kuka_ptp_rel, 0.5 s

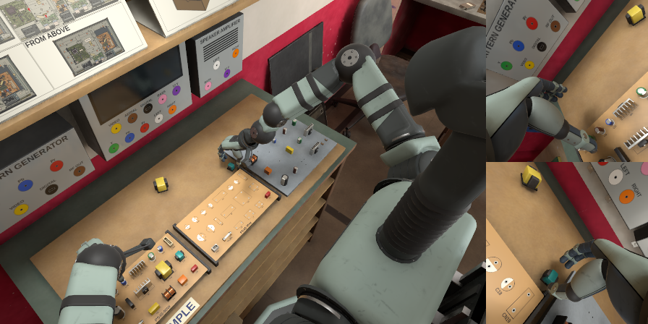R joints 114 29 36 103 26 19 -33, 557 -169 59, 0 1 -100, 98 17 0, 36, tips 13 15 104, 20 63 106, 6 64 106, -8 34 55. L joints 137 57 35 116 45 14 -39, 508 301 157, 0 0 -100, -100 0 0, 81, tips 13 10 103, 18 -89 104, 3 -89 105, -11 -90 102. Torso joints 707. Base. Camera 93 338 904, 40 -49 -78, -75 -66 3

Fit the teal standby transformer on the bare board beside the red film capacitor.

R: PTP_REL {A1 -1.03, A2 -0.03, A3 -0.43, A4 -0.63, A5 -1.12, A6 0.29, A7 -0.85}
R: GRIP(29.9)
R: SET_thumb({thumb_x -0.2, thumb_y 4.6, thumb_z -0.5})
R: SET_index({index_x -0.5, index_y -2.6, index_z 0.0})
R: SET_middle({middle_x -0.5, middle_y -3.2, middle_z -0.5})
